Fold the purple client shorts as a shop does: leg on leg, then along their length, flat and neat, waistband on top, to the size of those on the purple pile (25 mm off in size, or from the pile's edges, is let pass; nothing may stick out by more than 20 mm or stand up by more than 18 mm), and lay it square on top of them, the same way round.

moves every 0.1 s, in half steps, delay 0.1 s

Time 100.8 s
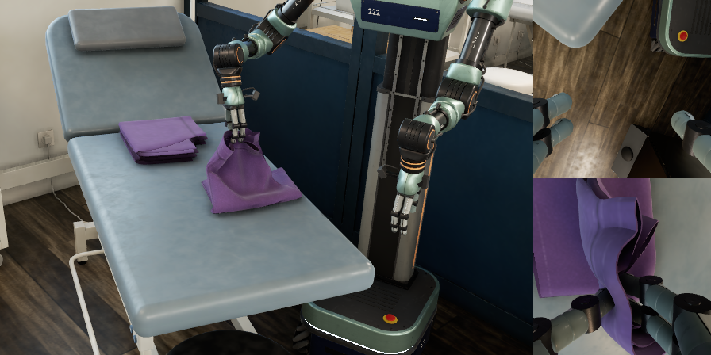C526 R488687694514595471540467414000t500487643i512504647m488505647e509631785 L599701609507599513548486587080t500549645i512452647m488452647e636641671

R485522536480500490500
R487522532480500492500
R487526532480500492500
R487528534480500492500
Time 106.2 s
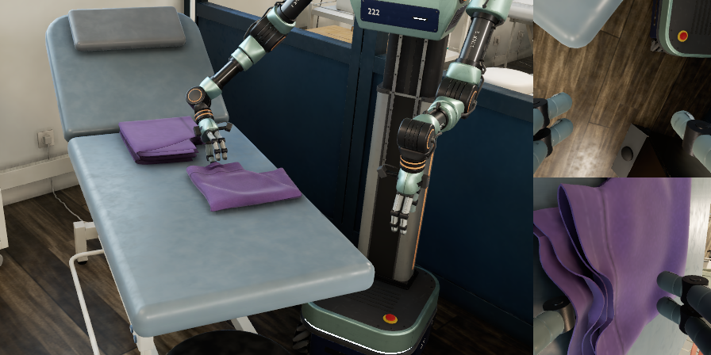C526 R473720725533562429526422443056t500463646i512536647m488536647e510631786 L599700610507599513548486587080t500549645i512452647m488452647e636641671

R494492518514500506500
R494492520514500508500
R493492522516500508500
R493492522516500508500
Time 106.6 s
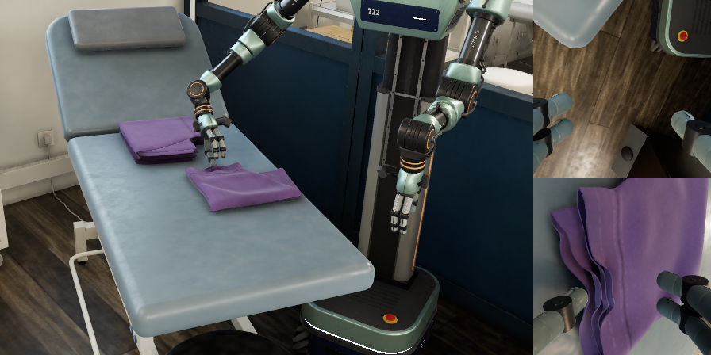C526 R472719728530571436530430436056t500463646i512536647m488536647e509627792 L599700610507599513548486587080t500549645i512452647m488452647e636641671

R491488522516500508500
R492486520516500508500
R494484518518500506500
R496482514518500508500
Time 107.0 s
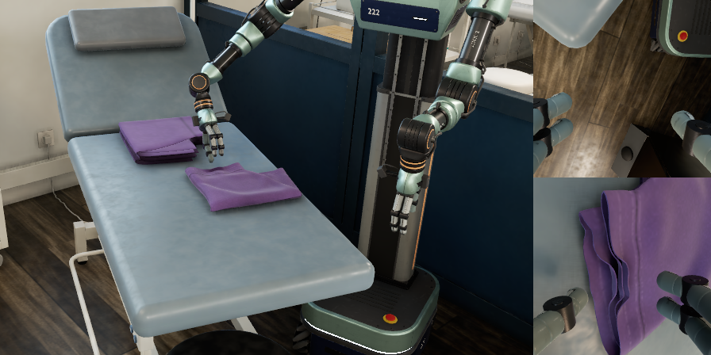C526 R470718733526579445534439428056t500463646i512536647m488536647e508622798 L599700610507599513548486587080t500549645i512452647m488452647e636641671

R498480512518500508500
R500476510518500508500
R498472508518500508500
R498472506518500508500
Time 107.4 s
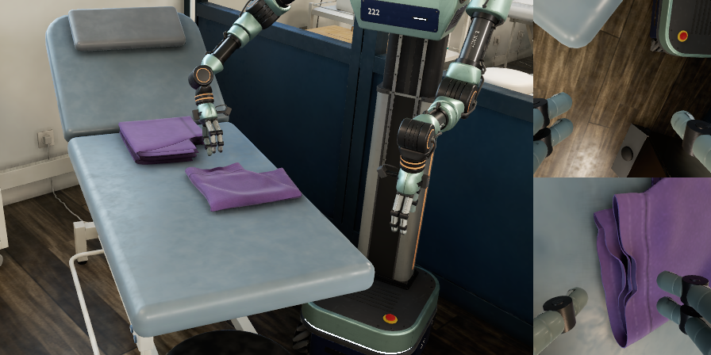C526 R468714735521587456536451421056t500463646i512536647m488536647e505616802 L599700610507599513548486587080t500549645i512452647m488452647e636641671

R502482504
R502492502504500502500
hold
hold
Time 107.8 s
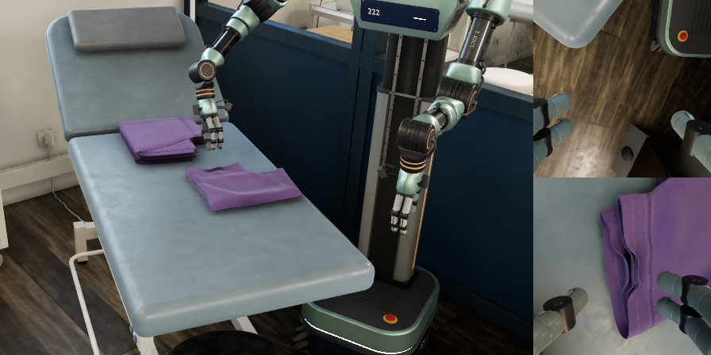C526 R468711736518591462538458418056t500463646i512536647m488536647e502611804 L599700610507599513548486587080t500549645i512452647m488452647e636641671

hold
hold
R504496500
hold
R504498500
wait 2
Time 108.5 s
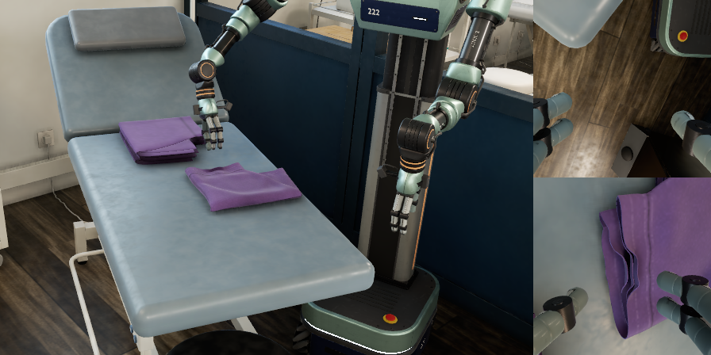C526 R468711736518591462538458418056t500463646i512536647m488536647e502611804 L599700610507599513548486587080t500549645i512452647m488452647e636641671

hold
R514494486506500504500t500492500i500508500m500508500
R525490469512498506500t500483500i500516500m500516500
R531490457516498508500t500476500i500524500m500523500
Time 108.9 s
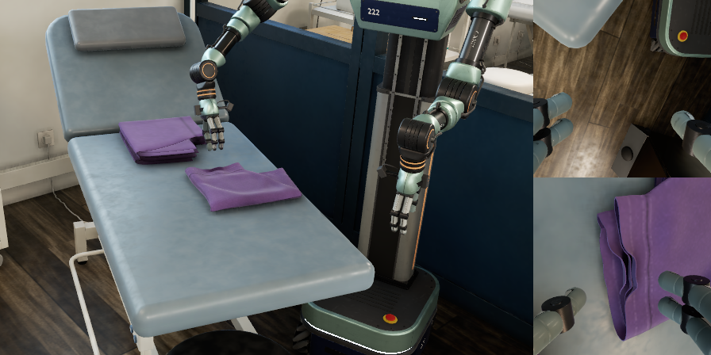C526 R470711734517592464539460417063t500460646i512539647m488540647e502611804 L599700610507599513548486587080t500549645i512452647m488452647e636641671

R531492455516500508500t500480500i500521500m500520500
R535496453518500508500t500487499i500513499
R535498449518500508500
R537502445518500510500
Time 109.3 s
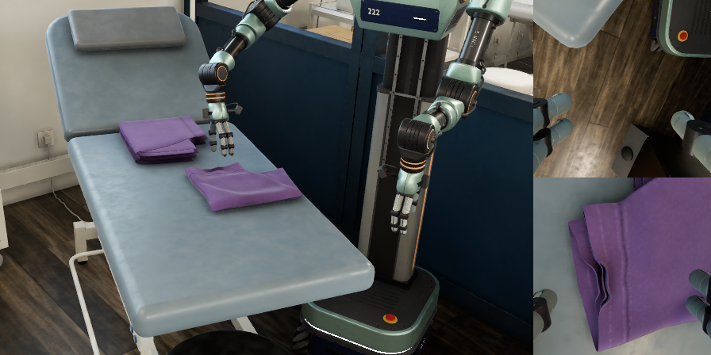C526 R476710725512596475541473413108t500437646i512562647m488561647e506618801 L599700610507599513548486587080t500549645i512452647m488452647e636641671

R541504441518500510500
R543506441518500508500
R539510443516500508500
R535512449514500508500
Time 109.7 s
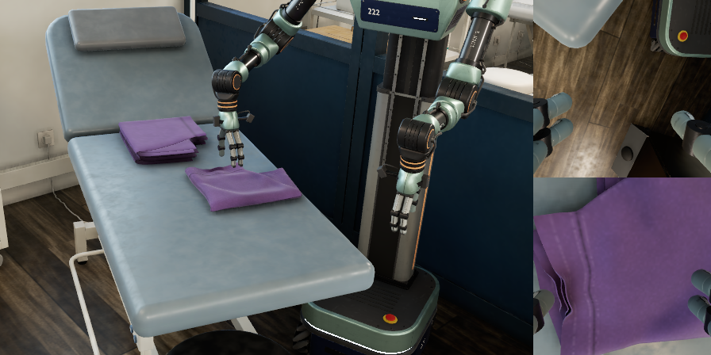C526 R484712713506599487542486410110t500436645i512563646m488562647e516633790 L599700610507599513548486587080t500549645i512452647m488452647e636641671

R533514453514500506500
R531518457512500504500
R527520461510500504500
R521518470506500504500
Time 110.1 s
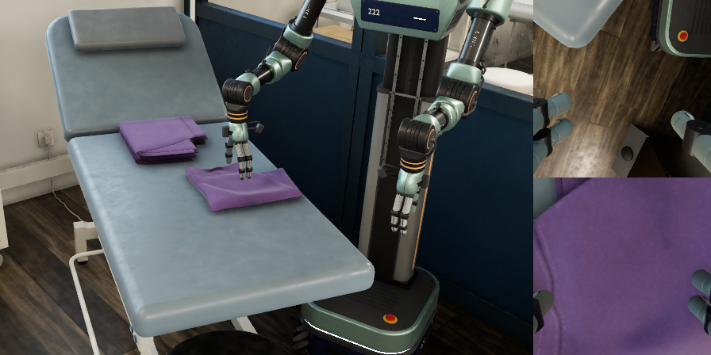C526 R490716703502600496542496410110t500436645i512563646m488562647e527644775 L599700610507599513548486587080t500549645i512452647m488452647e636641671

R515516478504500504500
R512516486
R508514490502500502500
R506514494
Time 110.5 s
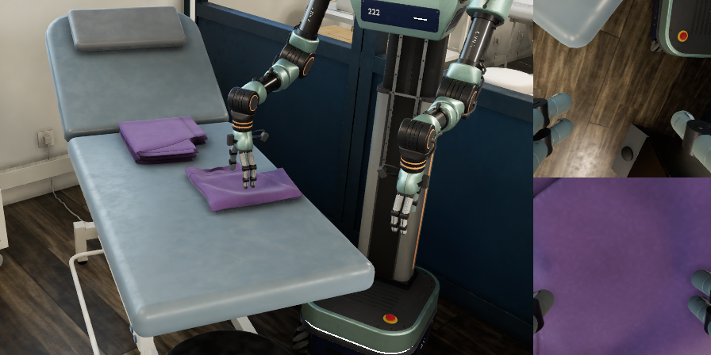C526 R493719699500600499543499409110t500436645i512563646m488562647e533647767 L599700610507599513548486587080t500549645i512452647m488452647e636641671

R504514496
hold
R502502502
R502498500500500500500
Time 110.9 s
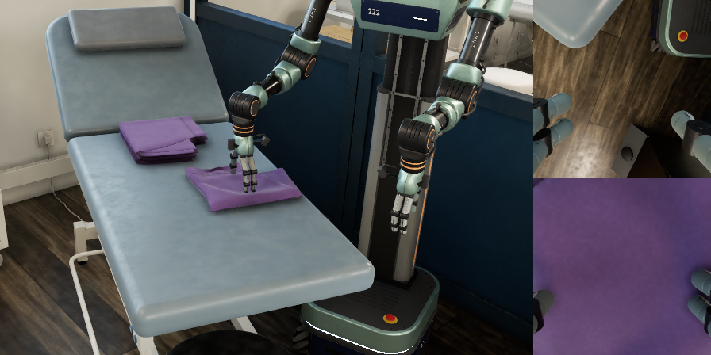C526 R493722698500600500542500409110t500436645i512563646m488562647e534647765 L599700610507599513548486587080t500549645i512452647m488452647e636641671

hold
hold
R500502502
R500506502
R500508502
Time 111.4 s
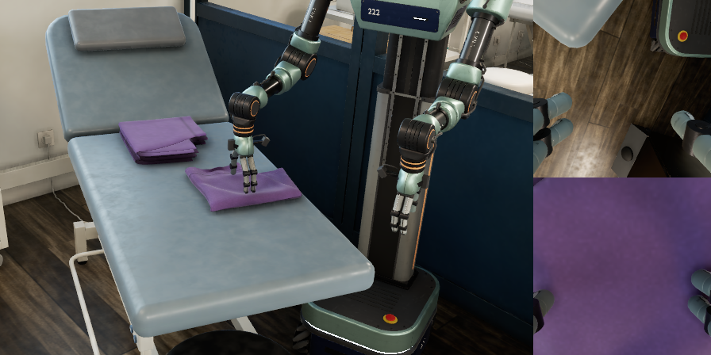C526 R493722698500600500542500409110t500436645i512563646m488562647e534647765 L599700610507599513548486587080t500549645i512452647m488452647e636641671

R502508500
R502508500
R502506500
R500508502
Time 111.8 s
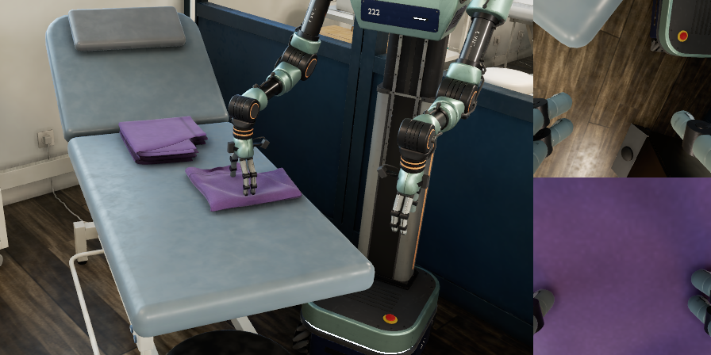C526 R493724698500600500542500409110t500436645i512563646m488562647e534647764 L599700610507599513548486587080t500549645i512452647m488452647e636641671

R500508502
R500508500
R502508500
R502510502t500501500
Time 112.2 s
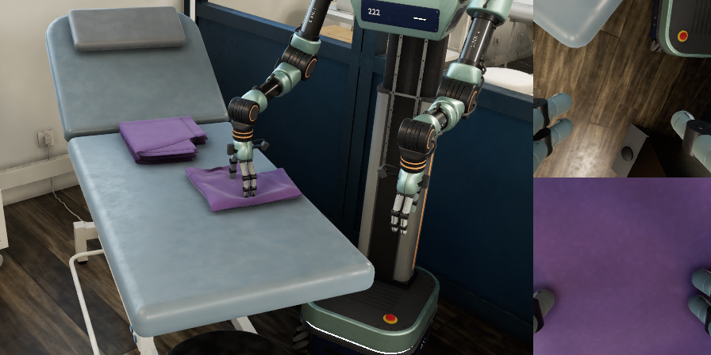C526 R493726698500600500543500409111t500435645i512563646m488563647e534648763 L599700610507599513548486587080t500549645i512452647m488452647e636641671

R500498502
hold
hold
Ri500499501
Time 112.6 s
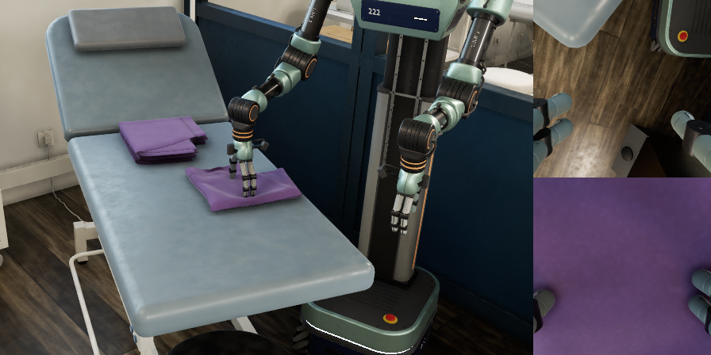C526 R493726698500600500543500410110t500436645i512563646m488563647e534647764 L599700610507599513548486587080t500549645i512452647m488452647e636641671

hold
Rt500501501
R502500502
hold
R502502502m500501499
Ri500499500
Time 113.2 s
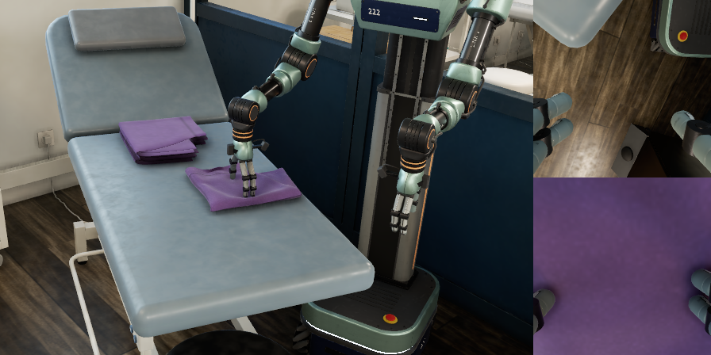C526 R493726698500600500543500410110t500436646i512563647m488563647e534648763 L599700610507599513548486587080t500549645i512452647m488452647e636641671

R502502502
R500502502500504500500
R500504500500510500500m500500501
R498502500502512500500
R498502500502512500500t500501500
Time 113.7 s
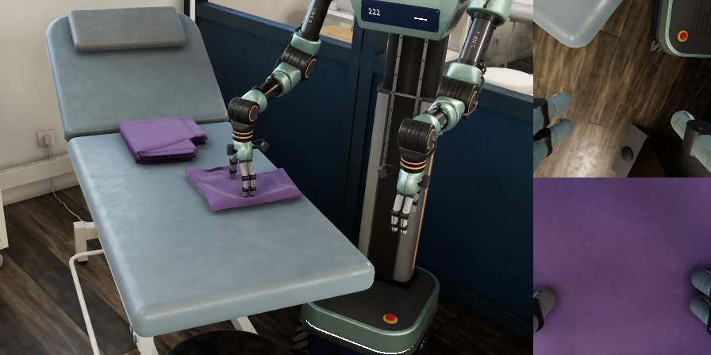C526 R493726698500600500540500408111t500436646i512563647m488564646e534647763 L599700610506599513548486587080t500549645i512452647m488452647e636641671

R498502500500512500500
R498504500500514500500
R496502500500514500500
R496502500500514500500m500499500
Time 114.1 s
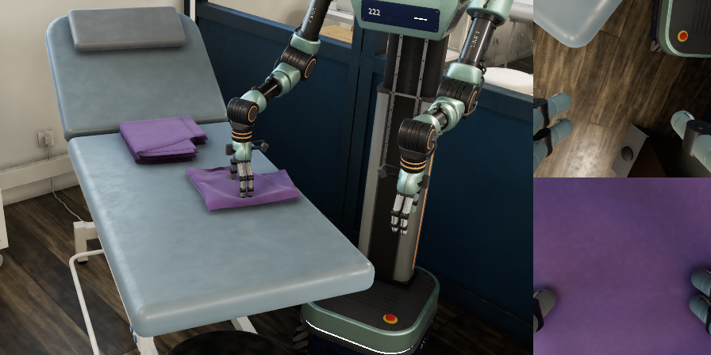C526 R492726698500600500533500406110t500436646i512563647m488564647e534647763 L599700610506599513548486587080t500549645i512452647m488452647e636641671

R498502502502514500500
R498502502502514500500i500498500
hold
hold
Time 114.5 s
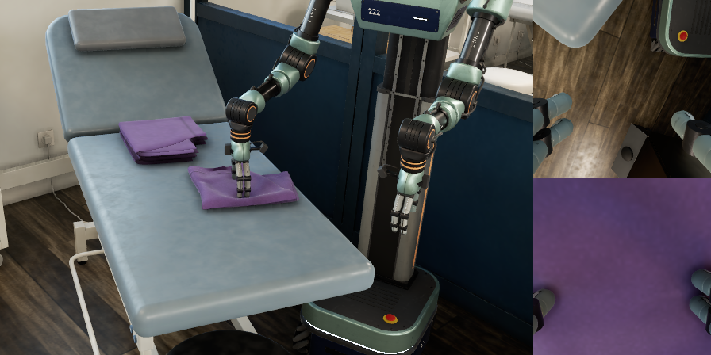C526 R491726697500600500524500403110t500436646i512563647m488563646e533647762 L599700610506599513548486587080t500549645i512452647m488452647e636641671

R500502502i500499500
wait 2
Rt500500499
R500502502500506500500
R498504502500512500500
R496502502500516500500
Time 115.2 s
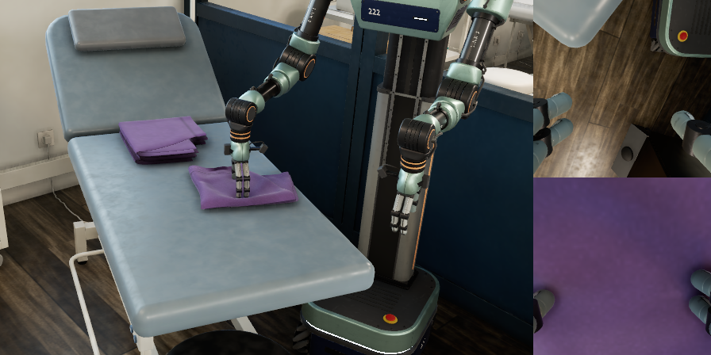C526 R491726697500600500522500403110t500436645i512563646m488563646e533647762 L599700610506599513548486587080t500549645i512452647m488452647e636641671

R496502500502516500500t500501501
R496502500502518500500i500500501
R496504500502518500500
R496504502500518500500m500499501
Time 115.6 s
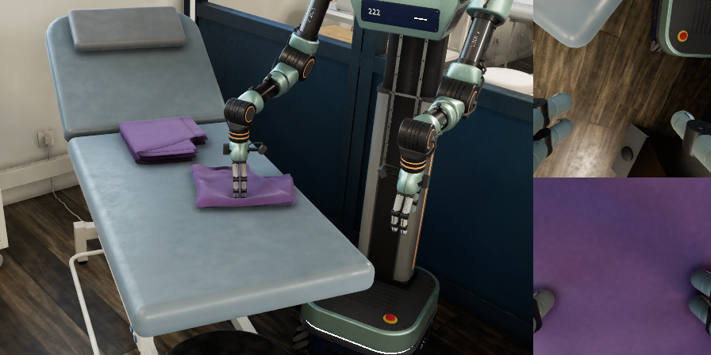C526 R490726697500600500512500401110t500436645i512563646m488563646e532647761 L599700610506599513548486587080t500549645i512452647m488452647e636641671

R496502502500516500500
R496502502502518502500
R496504502502518500500
R496504500502518500500
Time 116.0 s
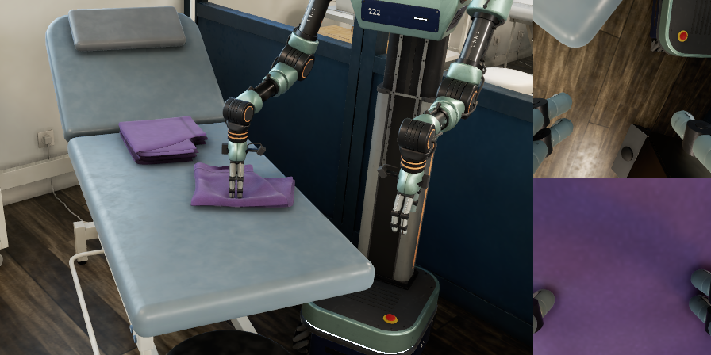C526 R489726696500600500501499400110t500436645i512563647m488563647e532647761 L599700610506599513548486587080t500549645i512452647m488452647e636641671

R494502502502518500500m500498500
R496502502502518500500
R496504502500518500500
R496504500500518500500
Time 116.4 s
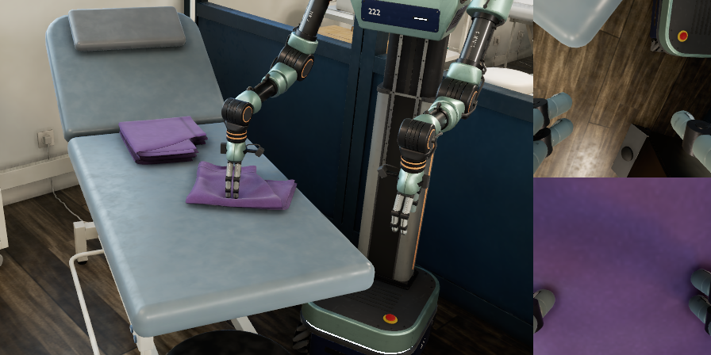C526 R488726696500600500490500401110t500436645i512563647m488563647e531647760 L599700610506599513548486587080t500549645i512452647m488452647e636641671

R496502502502518500500t500501501
R496502502502516500500
R496504500502518500500i500500499
R496504500500518500500m500499500
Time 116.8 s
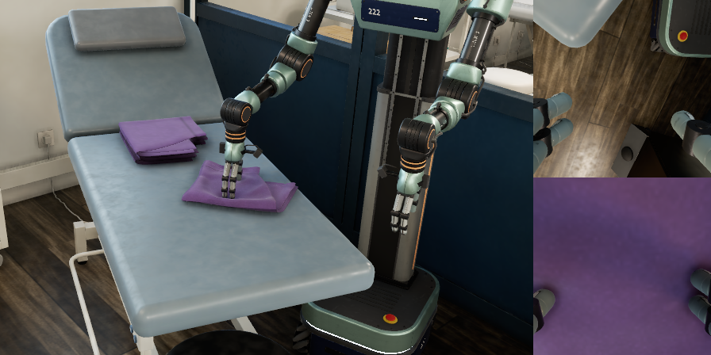C526 R488726696500600500479500402110t500436646i512563647m488563647e530647759 L599700610506599513548486587080t500549645i512452647m488452647e636641671

R496502500500518500500
R496502502500518500500t500501500
R496504500502518500500
R496504500502514500500i500501500
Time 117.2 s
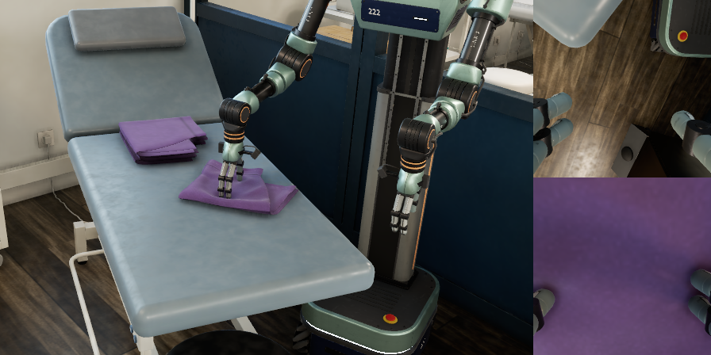C526 R487726695500600500468500405110t500436646i512562646m488562646e530646759 L599700610506599513548486587080t500549645i512452647m488452647e636641671

R500502502
hold
hold
Ri500501501
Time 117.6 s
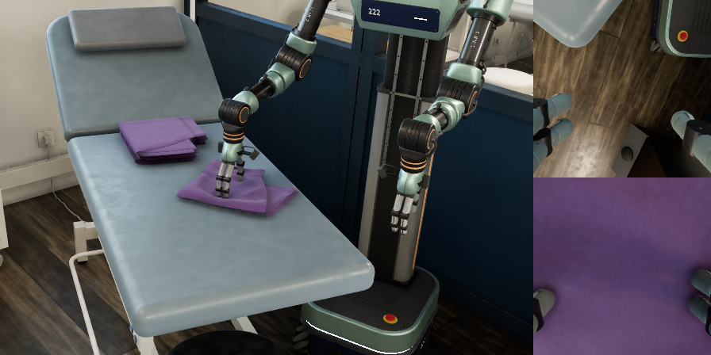C526 R486726695500600500463500407110t500436646i512563646m488563646e530646758 L599700610506599513548486587080t500549645i512452647m488452647e636641671

Rt500501500m500500501
hold
Rt500501500
Rm500499500
R500504502500502500500
R500504502500508500500
R500502502500516500500
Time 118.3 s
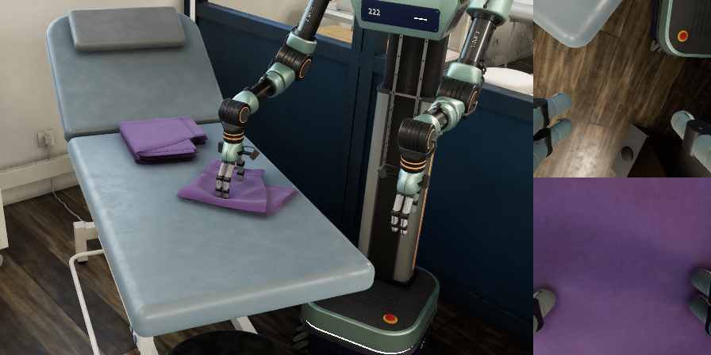C526 R486726695500600500463500407110t500436645i512563647m488563647e530646759 L599700610506599513548486587080t500549645i512452647m488452647e636641671

R500502502502520500500
R500502502502522500500i500500499
R500504502500522500500
R500504502500522500500
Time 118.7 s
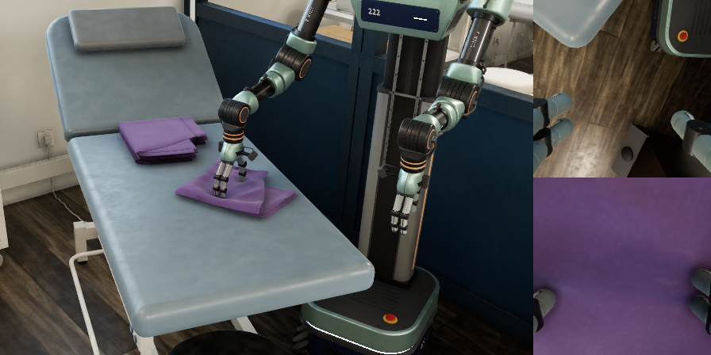C526 R486726695500600500451500413110t500436645i512563647m488563647e530646758 L599700610506599513548486587080t500549645i512452647m488452647e636641671

R500502502500520500500
R500502502500522498500m500498500
R500502502500522498500
R500502502502522500500
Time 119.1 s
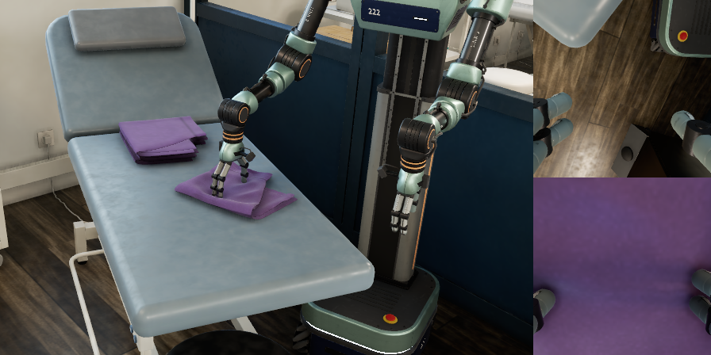C526 R486726695500600500440500420110t500436645i512563646m488563646e529646758 L599700610506599513548486587080t500549645i512452647m488452647e636641671

R502504502502520500500
R502504502500520500500i500500501
R500504504500522500500
R500502504500522500500t500500501m500499501
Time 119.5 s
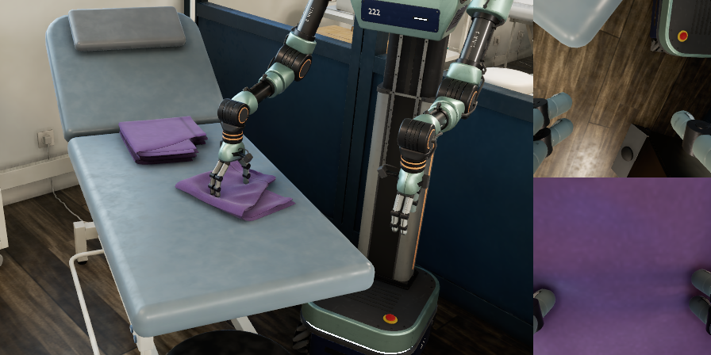C526 R485726694500600500430500429110t500436645i512563646m488563646e529646758 L599700610506599513548486587080t500549645i512452647m488452647e636641671

R500504502500522500500t500499500
R500504502500522500500
R500504502500522498500
R502504504502522498500t500501500
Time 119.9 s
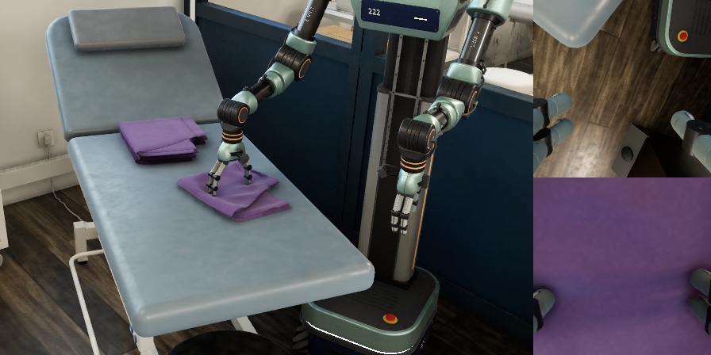C526 R485726694499600499420499439110t500435646i512563647m488563647e529646758 L599700610506599513548486587080t500549645i512452647m488452647e636641671

R502504504502522500500
R502504504500520500500
R500504504500520500500
R500504504500522498500
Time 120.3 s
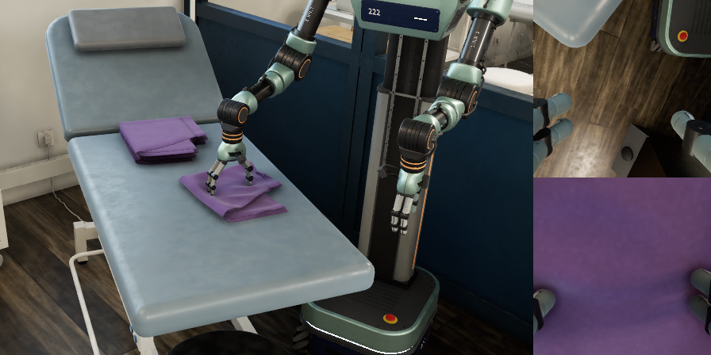C526 R485726694499600499413499450110t500436645i512563647m488563647e529646758 L599700610506599513548486587080t500549645i512452647m488452647e636641671

R502504502502522498500i500501499
R502502504502520498500
R502502504500514500500
R500504504500508500500
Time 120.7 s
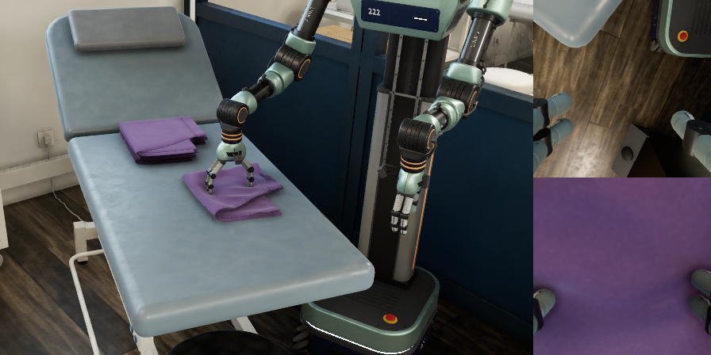C526 R485726694500600500407500462110t500436645i512563646m488563647e529646757 L599700610506599513548486587080t500549645i512452647m488452647e636641671

hold
hold
Rm500498500
R500496502500500500500t500506500i500493500m500494500
R502490504t500512500i500487500m500488500
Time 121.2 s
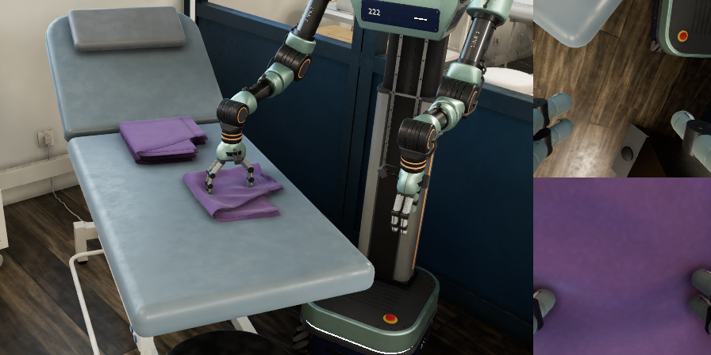C526 R485726694500600500407500463110t500436645i512563646m488563647e529646757 L599700610506599513548486587080t500549645i512452647m488452647e636641671

R502484506500502498500i500487500m500488500
R502478504t500508500i500486501m500488500
R500472504t500505500i500487501m500488500
R498466502500498500500t500505500i500489500m500488500
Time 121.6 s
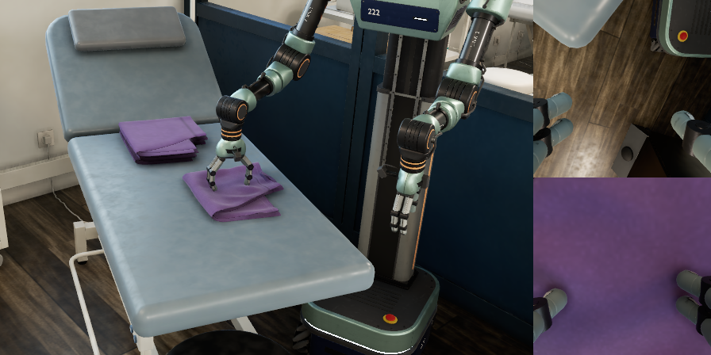C526 R485723695500600500407500464086t500447645i512549646m488551647e528646759 L599700610507599513548486587080t500549645i512452647m488452647e636641671

R494460502500496500500t500506500i500495500m500495500
R492458500500494500500t500508500i500496500m500495500
R492458500500494500500t500509500
R492458500500494500500t500505500i500493499m500493499
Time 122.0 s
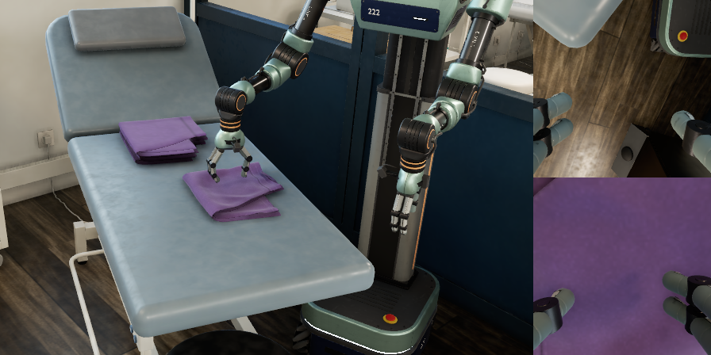C526 R484716695500600500408500462070t500454645i512540647m488541647e526645761 L599700610507599513548486587080t500549645i512452647m488452647e636641671

R494460500500494500500t500501500i500499500m500499500
Rt500505500i500497500m500496500
R500490502t500502500i500502500m500501500
Rt500502500i500502500m500501500
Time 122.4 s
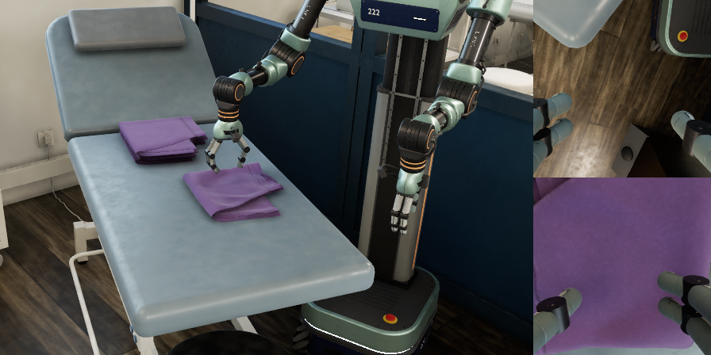C526 R482709695500600500409500458061t500459645i512536646m488537646e524644762 L599700610507599513548486587080t500549645i512452647m488452647e636641671

hold
hold
hold
B502499496
B505497485
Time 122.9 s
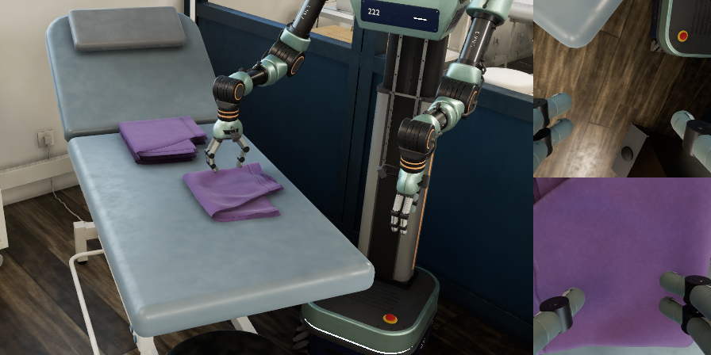C526 R482709695500600500409500458060t500461645i512538646m488538646e524644763 L599700610507599513548486587080t500549645i512452647m488452647e636641671

B510494471
B515491457
B519488445
B522486436
